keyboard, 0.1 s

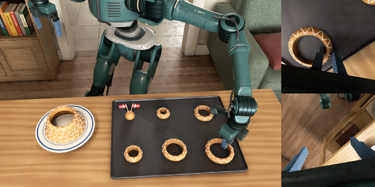R -394 563 924, 0 100 0, 86 0 -52, 110. L 324 785 497, 0 100 -1, 78 0 63, 22. Base. Camera 802, 0 72 69, 100 0 0

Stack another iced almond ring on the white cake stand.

-
